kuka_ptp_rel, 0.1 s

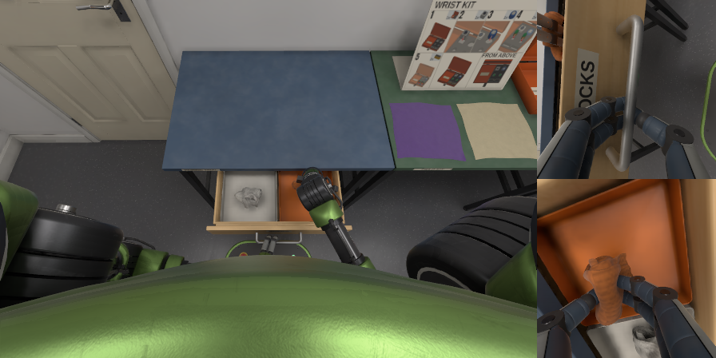R joints -28 -26 124 -27 -66 -136, 347 -132 95, 3 1 -100, -98 21 -3, 12, tips 0 -32 144, 12 -5 144, -12 -2 145. L joints -99 -29 108 -17 -70 93, 190 -16 26, 79 -26 -55, -57 -1 -82, 0, tips 0 5 143, 12 -2 143, -12 2 142. Torso joints 596. Base. Head 0 69. Camera 88 1 895, 36 0 -93, 0 -100 0

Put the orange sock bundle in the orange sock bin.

R: PTP_REL {A1 -0.12, A2 0.22, A3 -2.24, A4 -0.65, A5 1.62, A6 1.11}
R: GRIP(0.0)
